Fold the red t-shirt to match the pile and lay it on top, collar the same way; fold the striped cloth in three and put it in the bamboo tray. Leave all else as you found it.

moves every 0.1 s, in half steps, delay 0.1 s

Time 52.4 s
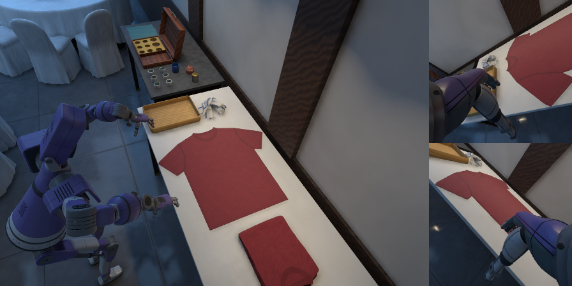C548 R455817421500600500575500566096t515488623i521606624m504606625r487607622e403722357 L412799538500600500425500434096t515512623i521394624m504394625r487393622e328781548

hold
B502498497
B509493490
B517485481
B525478472
B531472465
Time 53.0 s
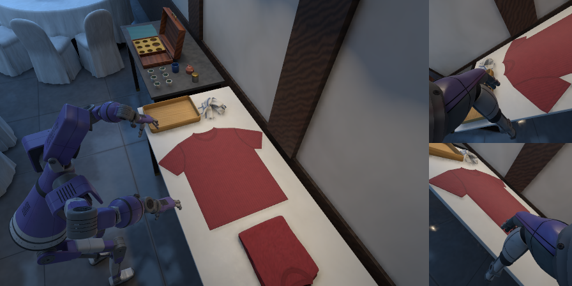C548 R463817414500600500578500562096t515488623i521606624m504606625r487607622e408722353 L426799534501600500422501438096t515512623i521394624m504394625r487393622e343781547

B535468460
B538466456
B538465455
B536467458
B534470461
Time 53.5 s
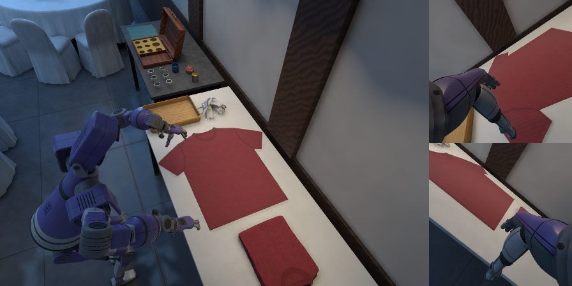C548 R487817389500600500587500548096t515488623i521606624m504606625r487607622e423722338 L470799513500600500413500452096t515512623i521394624m504394625r487393622e390781540

B529475467
B522480474
B515486482
B506494492
hold
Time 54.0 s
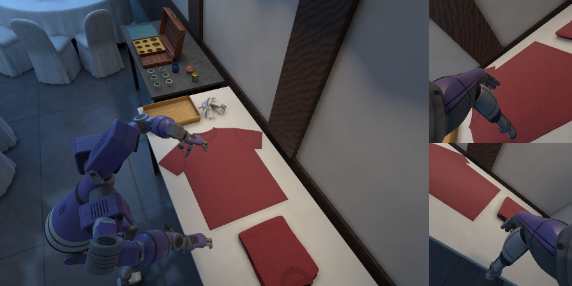C548 R498817374500600500591500541096t515488623i521606624m504606625r487607622e429722329 L492799499500600500409500459096t515512623i521394624m504394625r487393622e414781533

hold
hold
hold
hold
hold
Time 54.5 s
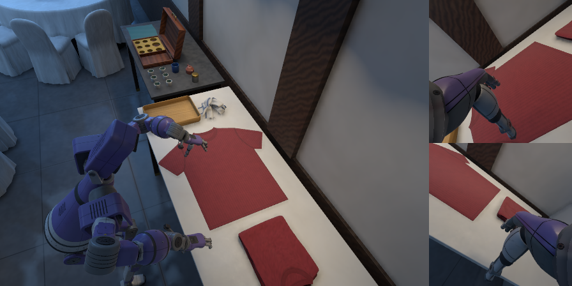C548 R497817374500600500591500541096t515488623i521606624m504606625r487607622e429722329 L491799500500600500409500459096t515512623i521394624m504394625r487393622e414781533

hold
R507490510500508500500
R513480521500518500500
R515474527500522500500
R517470531500526500500
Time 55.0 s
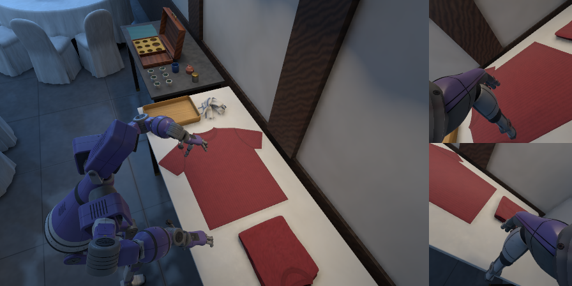C548 R500813378500600500595500531096t515488623i521606624m504606625r487607622e430723329 L490799500500600500409500459096t515512623i521394624m504394625r487393622e414781533

R520468534500528500500
R522464537500530500500e527496518
R524462538500532500500e531498520
R524462538500532500500e535498524
R524462538500532500500e538498527
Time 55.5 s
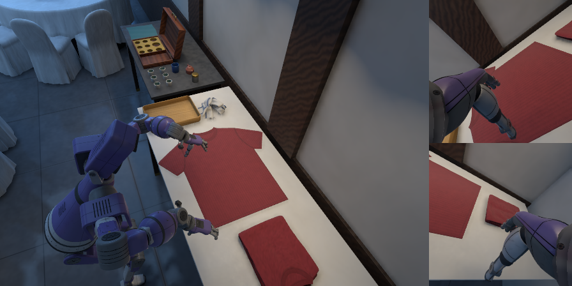C548 R506803388500600499600500501096t515488623i521606624m504606625r487607622e438722335 L490799500500600500409500459096t515512623i521394624m504394625r487393622e414781533

R524462538501532499500e538498530
R524462538501532499500e537494537
R522464537500530500500e534492543
R520466534500528500500e531492543
R518470533500526500500e530494538
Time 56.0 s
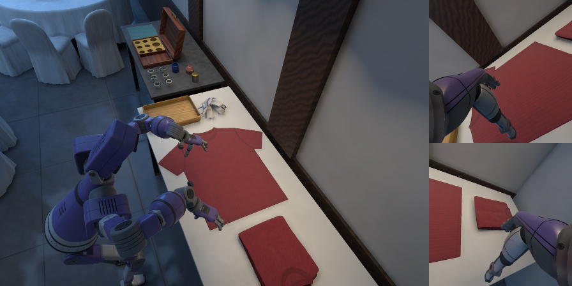C548 R512793398500600500596500472096t515488623i521606624m504606625r487607622e448720345 L490799500500600500409500459096t515512623i521394624m504394625r487393622e414781533

R517474528500522500500e527498533
R514478523500518500500e524502527
R507486513500512500500e513502516
R501496504
hold
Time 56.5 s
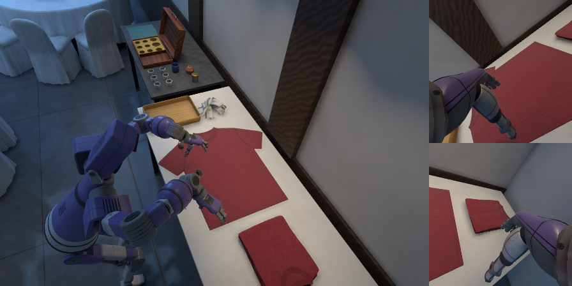C548 R515789403500600500591500459096t515488623i521606624m504606625r487607622e453720351 L490799500500600500409500459096t515512623i521394624m504394625r487393622e414781533

hold
R501514507500490500500t500502501i500498501m500497500r500497500e511516489 L480510511t500498501i500502501m500503500r500503500
R503528514500482500500t500508501i500492501m500492500r500492500e521532482 L459520521t500492501i500508501m500508500r500508500
R504536518501478499500t500511501i500489501m500488500r500488500 L448528527t500489501i500511501m500512500r500512500
R504540521501474499500t500512500i500487500m500488500r500488500 L442534529t500488500i500513500m500512500r500512500
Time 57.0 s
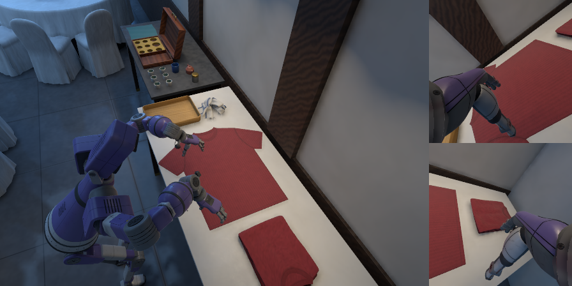C548 R515794406500600500595500469088t515495624i521598626m504599625r488599622e456725349 L483803503501600500409501459088t515505624i521402626m504401625r488401622e406784538

R503548523500472500500t500512500i500489500m500488500r500488500 L438538531t500488500i500511500m500512500r500512500
R503556523500470500500t500513500i500488500m500488500r500488500 L435544531t500487500i500512500m500512500r500512500
R504562524501468499500t500514500i500488500m500488500r500488500 L435550531t500486500i500512500m500512500r500512500
R503566525501466499500t500511500i500489500m500489500r500489500 L435554528t500493500i500507500r500507500
R503572525500466500500t500510500i500495500m500497500r500495500 L435556525t500489500i500505500m500503500r500505500
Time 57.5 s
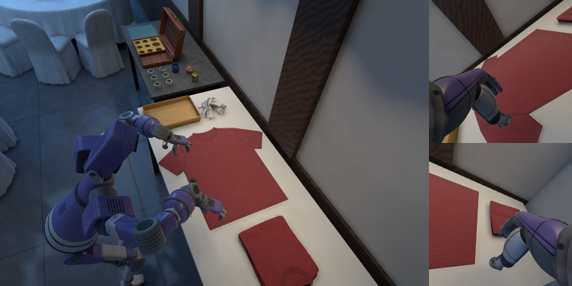C548 R516809413500600500600500498051t515514624i521579625m504580625r488580622e462732349 L465815512501600500409501459052t515486624i521420625m504419625r488419622e385789546

R503576525500466500500t500499500m500499500 L436558524t500501500i500502500m500502500r500502500
R503574525500468500500t500501500i500498500m500499500r500498500 L439560521t500497500i500503500m500504500r500504500
R501572524503470500500t501515497i500489498m500493499r500498500 L443560517t501487498i500510499m500506499e421488505
R501570521503472500500t500501500i500499500m500498500 L450558513t500499500i500502500m500502500r500502500
R501568518500476500500m500499500 L458554511t500491499i500505500m500503500
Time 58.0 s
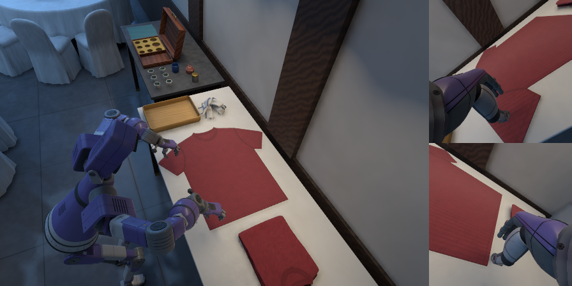C548 R517832420500600500595500530036t515523624i521572625m504576625r488577622e470741352 L448833517500600500409501459037t516478624i521427625m504424625r488423622e362788548

R500564517500478500500 L463552508t499506501i500496501m500499501
R499556516501482499500 L469546506i500497500
R500534508501490499500t500499500 L482526501m500499500
hold
R500500500
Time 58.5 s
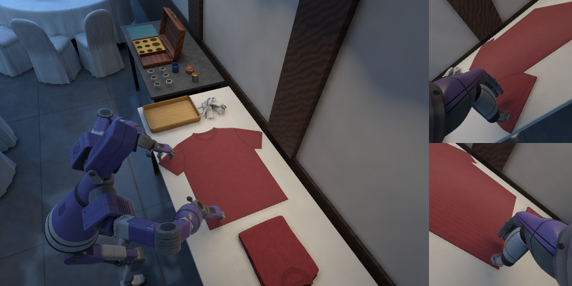C548 R517841422500600501591500541044t515517624i521576625m504576625r488577622e474748354 L443841518500600500409500459043t515482625i521424625m504424625r488423622e355787547

R499500499500500500500
R500500500
hold
R506498503 L507500513
R511498506 L518500533
R520500509 L528500551
R525502511e507506513 L534500562
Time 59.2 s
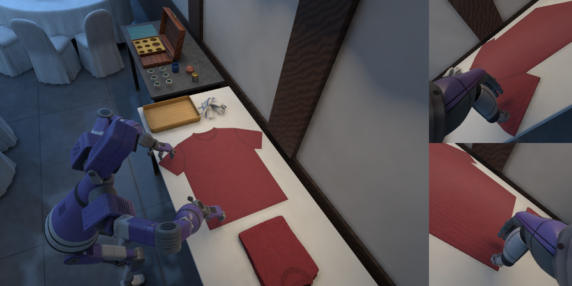C548 R519841424500600500591500541044t515517624i521576625m504576625r488577622e475748356 L446841525500600500409500459043t515482625i521424625m504424625r488423622e355787547

R527500513e508516509 L538500569
R528500511e508520506 L542500571
R530502510e508522503 L545500574500500500500
R527504510e508518509 L545502577
R527502510e508512514 L548500579
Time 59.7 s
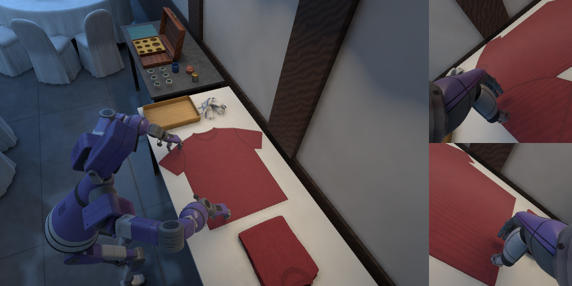C548 R527842427500600500591500541044t515517624i521576625m504576625r488577622e477753359 L458841545500600500409499459043t515482625i521424625m504424625r488423622e361789548

R525502511e507510513 L546502575
R524506510e508518511 L545504568
R521514507e508522509 L544514564
R518516504e507520507 L538520555
R516516504 L534524548
